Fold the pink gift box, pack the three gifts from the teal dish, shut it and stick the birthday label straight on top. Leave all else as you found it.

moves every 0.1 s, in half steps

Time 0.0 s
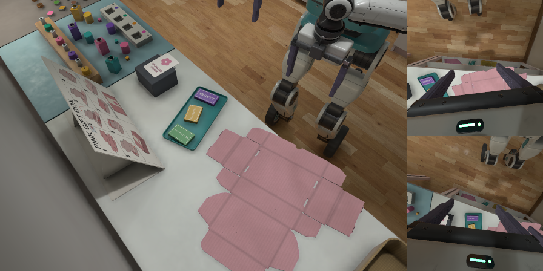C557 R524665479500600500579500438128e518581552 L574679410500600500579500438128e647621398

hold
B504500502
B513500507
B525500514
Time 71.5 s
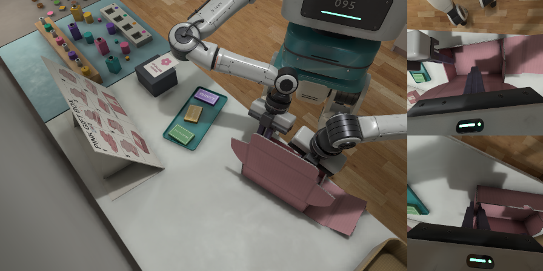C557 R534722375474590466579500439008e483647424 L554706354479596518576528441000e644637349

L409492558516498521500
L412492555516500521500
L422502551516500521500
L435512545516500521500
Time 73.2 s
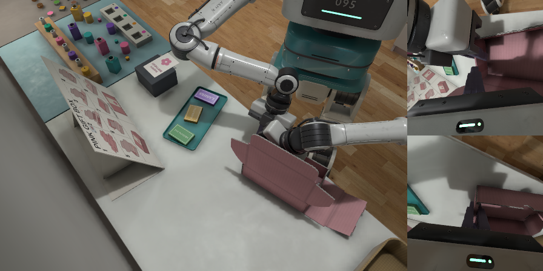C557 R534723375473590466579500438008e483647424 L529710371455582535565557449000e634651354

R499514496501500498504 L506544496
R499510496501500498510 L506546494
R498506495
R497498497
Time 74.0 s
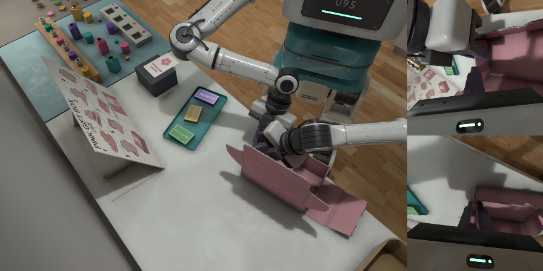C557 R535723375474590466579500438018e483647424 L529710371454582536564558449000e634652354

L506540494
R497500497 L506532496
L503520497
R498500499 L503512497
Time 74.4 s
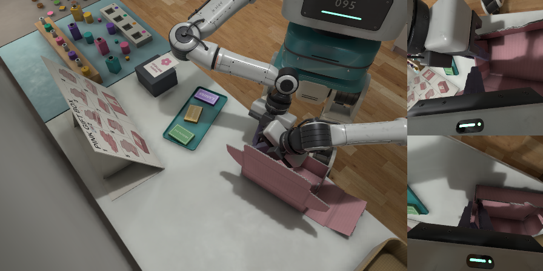C557 R535722375474591466579500438018e483647424 L529709371455582535565557449000e634651354

R498500499 L503510499
hold
hold
hold
R498504499500500500495
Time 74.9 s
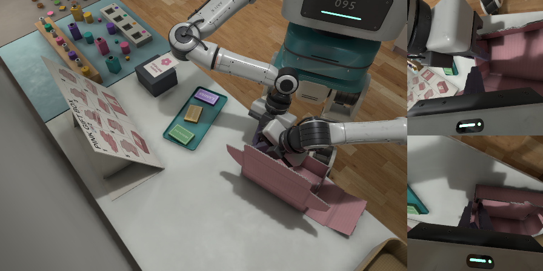C557 R534722375474591466579500438018e483647424 L529709371456583534566556449000e634650354

R498506499500500500490
R497508501
R497508501
L500512500
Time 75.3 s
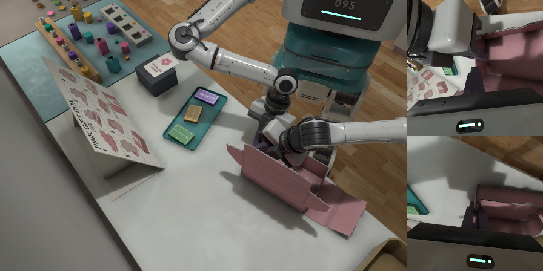C557 R534723375474590466579500438009e483647424 L529709371456583534566555449000e634650354

hold
hold
hold
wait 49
L500498500
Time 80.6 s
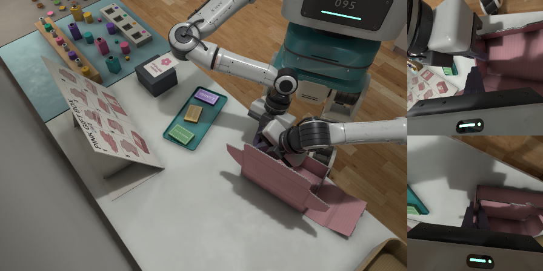C557 R534723375474590466579500438009e483647424 L529709371457583534566555449000e633650354

L505482498499500497500
L529472485495500492500
L557472465488500487510
L578482454483500483507
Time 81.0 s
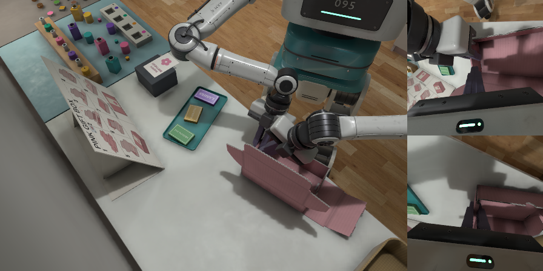C557 R534723375474590466579500438009e483647424 L538704366463588528570547446000e637645351

L590492452478498479512
L594504451471496479500
L596510452467496480512e555458490
L598512453464498481500
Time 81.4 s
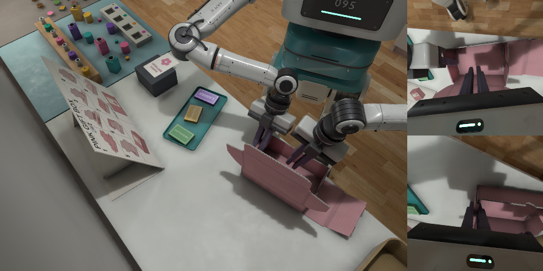C557 R534723375474590466579500438009e483647424 L560704356477597506577522440019e649636349

L595512454464498481516
L587516455470498483500
L572522460478498486500
L546536474488498491500
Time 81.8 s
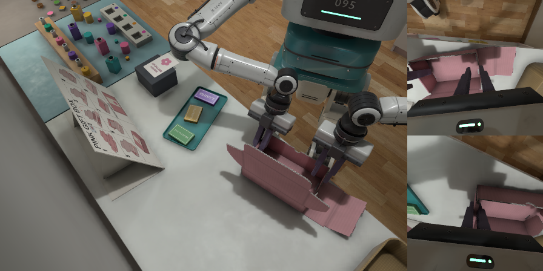C557 R534723375474590466579500438009e483647424 L577709347488598486579501439026e659632349

L519548488
L506548496
L501538498500500500474
L498522499
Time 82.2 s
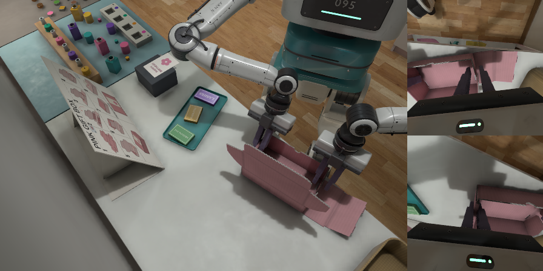C557 R534723375474590466579500438009e483647424 L579718346489598485579500439026e660637349

hold
hold
hold
hold
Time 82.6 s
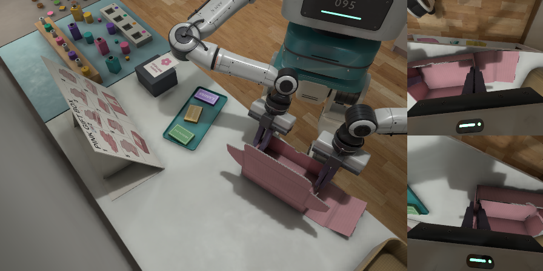C557 R534723375474590466579500438009e483647424 L578718346488598485579500439002e660637349

L502502501501500498500
L499506497506500494500
L496510499515500488500
L496514499513500488500
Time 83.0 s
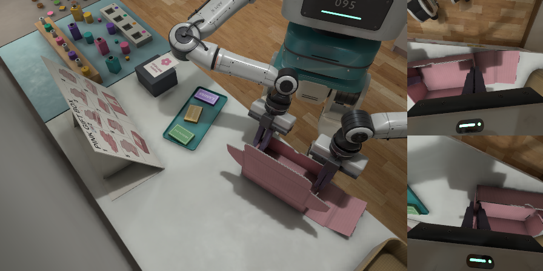C557 R534723375474590466579500438009e483647424 L578719346493599492579500439002e657637349

R500506500500498500495 L496518499509500493500
L497522501
L499524502501500498500
L499524502
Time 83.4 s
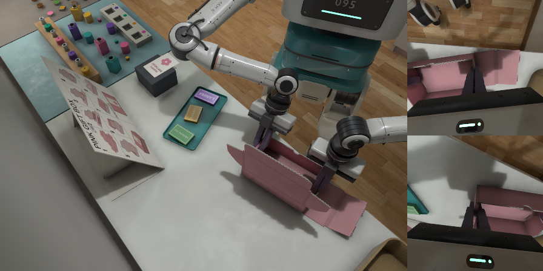C557 R534723375474590466579500439008e483647424 L578720345497600496579500438002e654638349

hold
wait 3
L499512502
L499502502497500501526
L499500502
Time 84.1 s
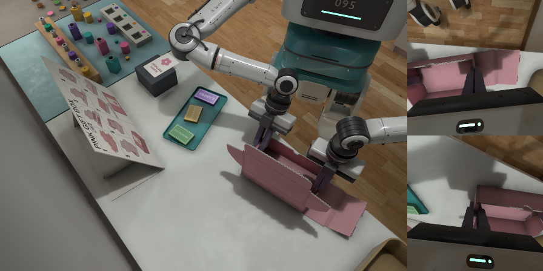C557 R534723375474590466579500439008e483647424 L578720346497600496579500438002e654638349

hold
hold
hold
hold
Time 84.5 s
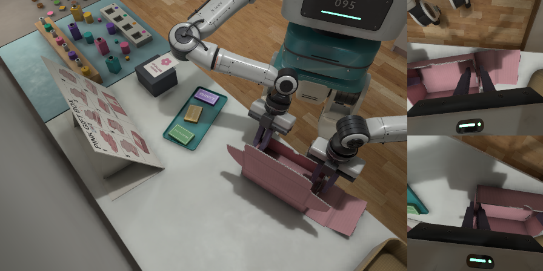C557 R534723375474590466579500439008e483647424 L578720346496600495579500438028e654638349

L499498497
L493498489
L487498478499500502500
L480496467
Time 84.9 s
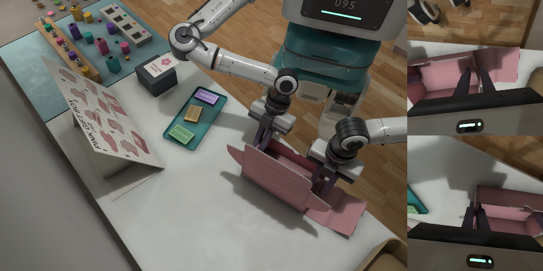C557 R534723375474590466579500439008e483647424 L576719343496600495579500438028e653637349

L476496461
L478496467497500501500
L484498473
L490498486
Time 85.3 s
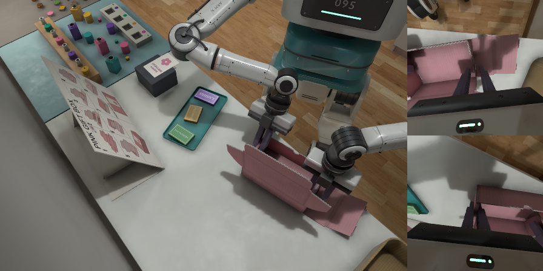C557 R534723375474590466579500439008e483647424 L572718336495600494579500438028e649637349

hold
hold
L501502498500500500472
hold
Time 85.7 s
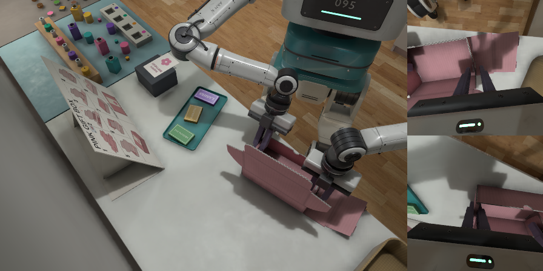C557 R534723375474590466579500439008e483647424 L572718335495600494579500438028e648637349

hold
hold
hold
hold
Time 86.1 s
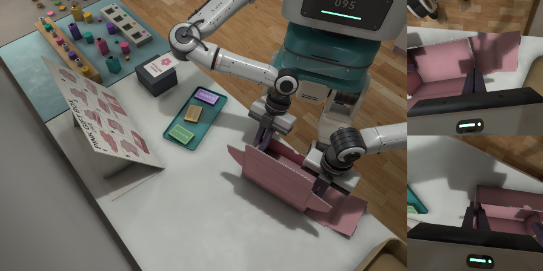C557 R534723375474590466579500439008e483647424 L571718336495600494578500438002e648637349

L501500496497498501500
L500504500492498505500
L499508502488498510500
L499514504488498510500
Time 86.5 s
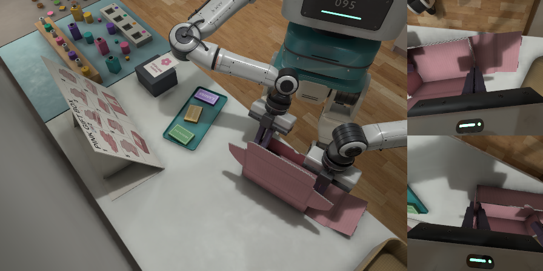C557 R534723375474590466579500439008e483647424 L571719337491599489579500439002e650637349

L498520506488500509500
L499522504494500506500
R500506500501500498500 L499524502
L499524502
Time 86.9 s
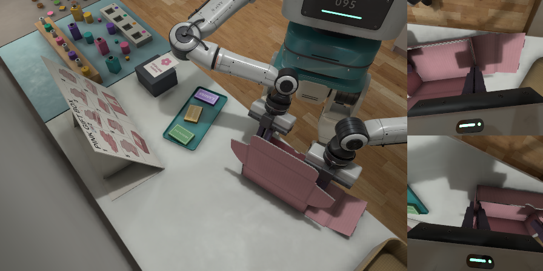C557 R534723375474590466579500439008e483647424 L571720337487598483579500439002e653638349

hold
hold
L500512500503502499504
L500504500503502497520
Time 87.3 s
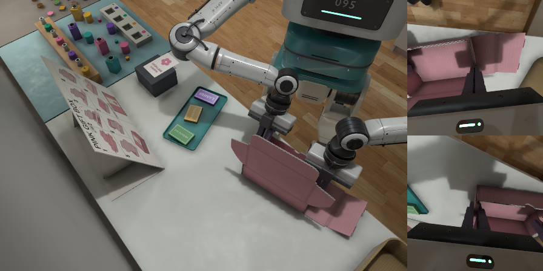C557 R534723375474590466579500439008e483647424 L571720337487598483579500439002e653638349

L499500502
hold
hold
hold
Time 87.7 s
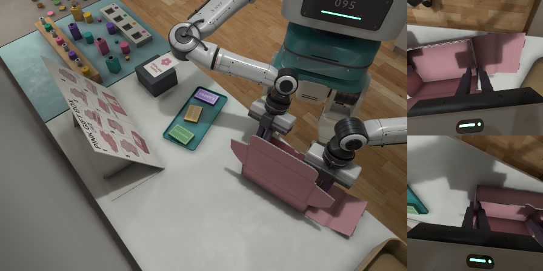C557 R534723375474590466579500439008e483647424 L571720337488598484579500439022e653638349

hold
L501502498
L509504503
L521508507
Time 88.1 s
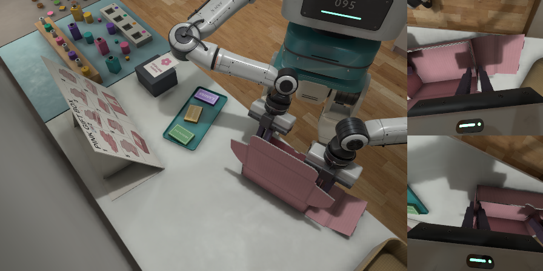C557 R534723375474590466579500439008e483647424 L572720338488598484579500439022e654638349

L523514513
L517516517
L509510512
L501504503
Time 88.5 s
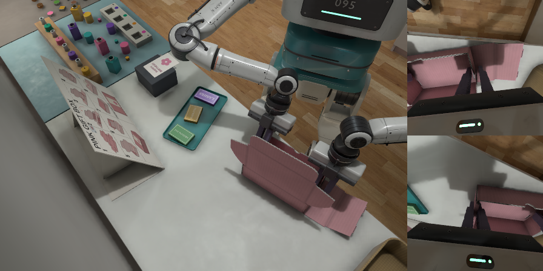C557 R534723375474590466579500439008e483647424 L576723340488598484579500439022e657639349

hold
L500502500500500500494
hold
L500500500
L498500499500500500494
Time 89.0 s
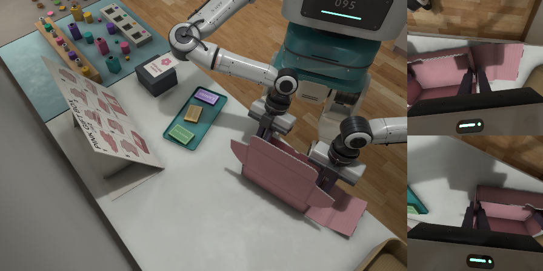C557 R534723375474590466579500439008e483647424 L576723341488598484579500439012e657639349

L498500499500500500494
L500500500500500500496
L500500500500500500497
L500500500500500500497
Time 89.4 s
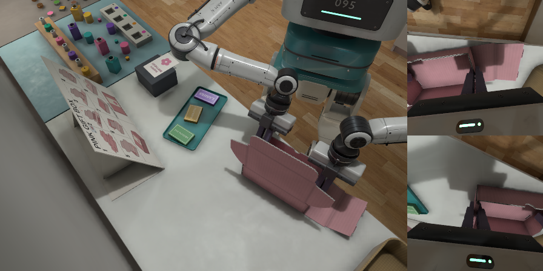C557 R534723375474590466579500439008e483647424 L576723341488598484579500439003e657639349

hold
R499506502
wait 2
R500504500501500498504 L501504498
R502504501501500498510 L501508498
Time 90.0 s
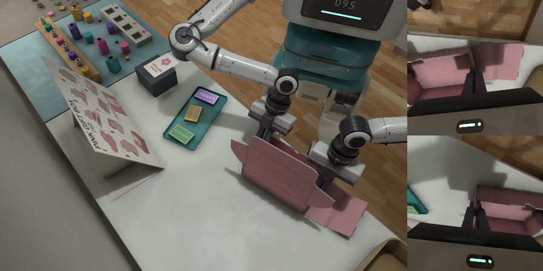C557 R534723375474590466579500438008e483647424 L575723341488598484579500439003e657639349

R502502501501500498505
hold
hold
hold
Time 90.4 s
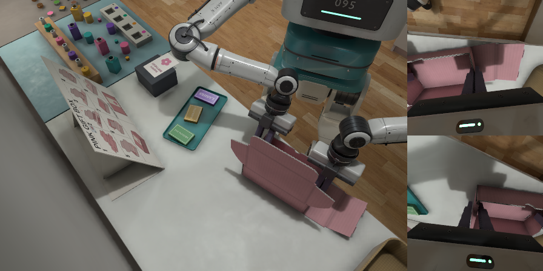C557 R534723375474590466579500439014e483647424 L575723341488598484579500439002e657639349

hold
L503508499
L503512499
L503516499
L503520499
R498502499502500501495 L503524499
hold
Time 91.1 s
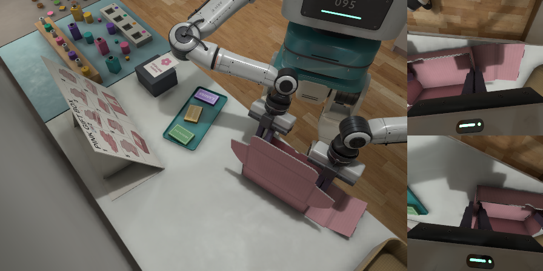C557 R534723375474591466579500439013e483647424 L575723341487598484579500439003e657640349

hold
hold
hold
R498500499500500500497
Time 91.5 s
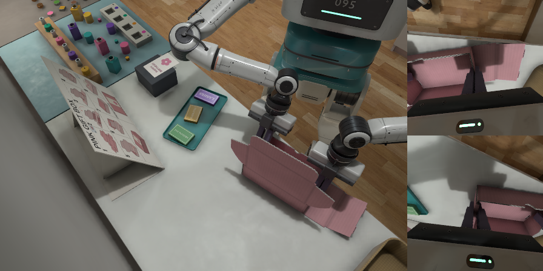C557 R534723375474591467579500439009e483647424 L575723341487598484579500439002e657640349

hold
hold
L504524499500500500497
hold
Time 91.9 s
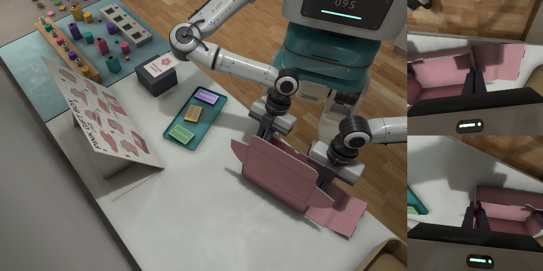C557 R534723375474591467579500438008e483647424 L575723341487598483579500439002e657640349

hold
L505524498503500499504
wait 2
R501502498498498499505 L505524498501500498507
hold
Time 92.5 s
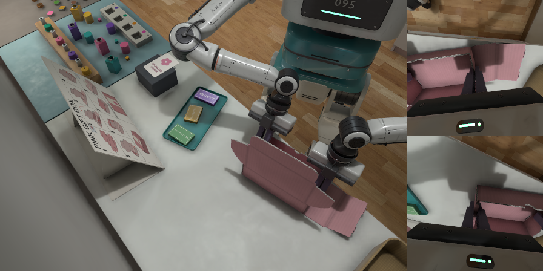C557 R534723375474591467579500438008e483647424 L575723341487598483579500439003e657640349

L504522499503500499507
hold
hold
R498500499500500500500 L504514501500500500500
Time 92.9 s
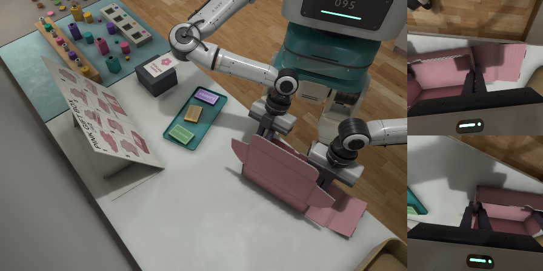C557 R534723375474590466579500439013e483647424 L575724340488598484579500439003e656640349

hold
L504514499
L504516499
L504518499
R498502499500500500497 L506518500
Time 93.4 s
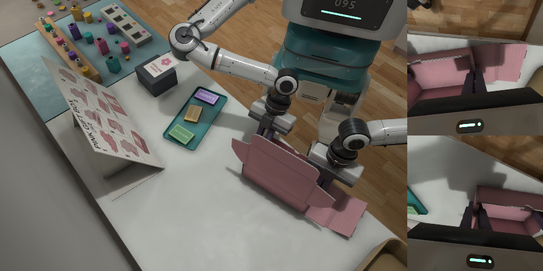C557 R534723375474591466579500439013e483647424 L575725340487598484579500439003e657641349

L506518502
hold
hold
R500500500500500500497
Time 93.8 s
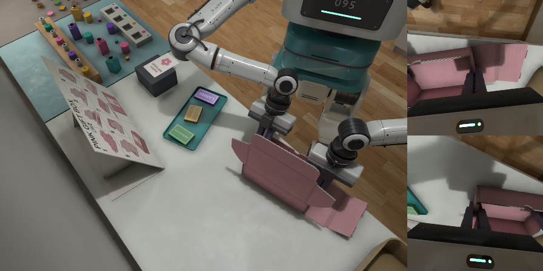C557 R534723375474591466579500439011e483647424 L575725340487598483579500439003e657641349

hold
hold
hold
R501502498 L506508500501500498490
R501504498 L506502500501500498513
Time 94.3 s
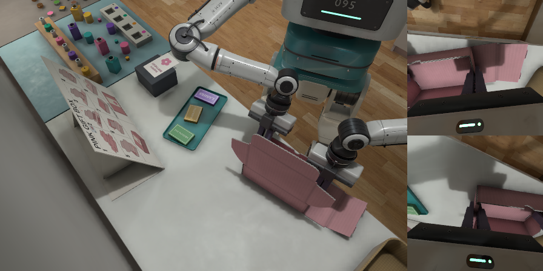C557 R534723375474591466579500439009e483647424 L575725340487598483579500439003e656641349

hold
L503500499
hold
L500496500502500501500
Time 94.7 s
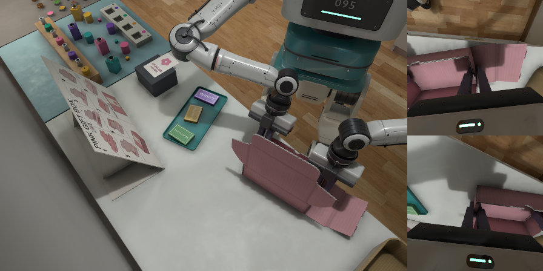C557 R534723375474590466579500439009e483647424 L576725340488598484579500439016e657641349

L500480500503500499500
L498462499503502497500
L497444501506502496500
L495438502508502495497e493460495
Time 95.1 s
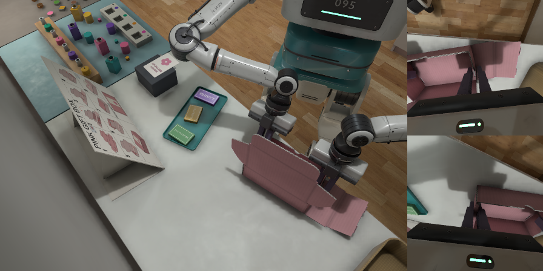C557 R534723375474590466579500439009e483647424 L576717340489598486579500438016e657637349

L476446513513502500500
L453460530517502506500
L432476546522502510497
L417486553524502515494
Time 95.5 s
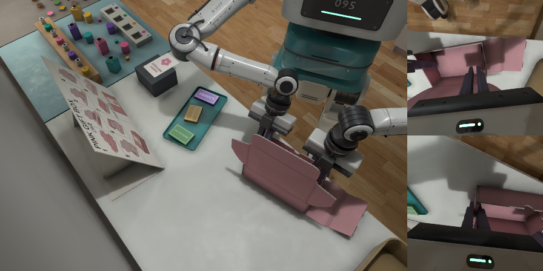C557 R534723375474590466579500439009e483647424 L566708346485599499578511438010e651633348

L411490557525502518500
L411488557527502518495
L411488557527502518500
L414490556525502518500
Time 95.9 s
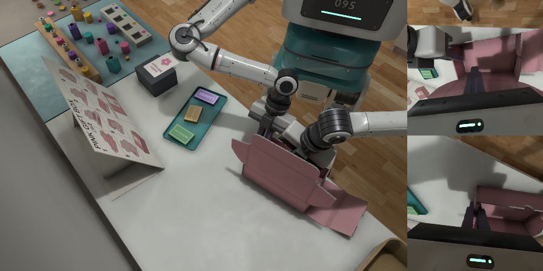C557 R534723375474590466579500439009e483647424 L546705359473594519574534441000e640639350

L424500551523500519500
L437510545518500519500
L455520537513500517500
L470524525510500514500
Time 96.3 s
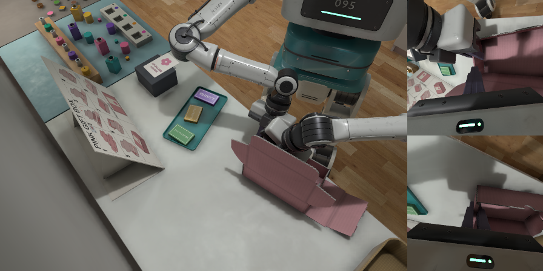C557 R534723375474590466579500439009e483647424 L532707369460586532567551447000e633647353

L484524514
L495520502
L500514500
hold
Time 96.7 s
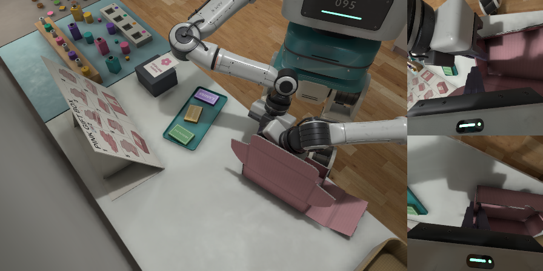C557 R534723375474590466579500439009e483647424 L530709370457583534565555448000e633650353

hold
R500504500 L501518498
R500506500 L503524499
R500508500 L503530497
L504536495
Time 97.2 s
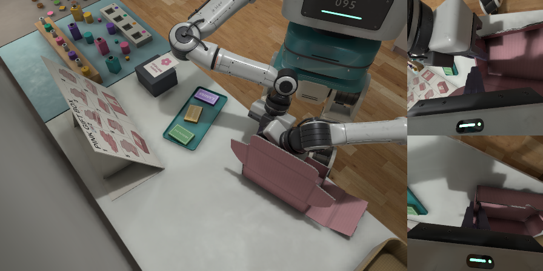C557 R534723375474590466579499439009e483647424 L529709370456583534565556448000e634650354

R500510500502500501495 L506542496
L506546494
hold
hold
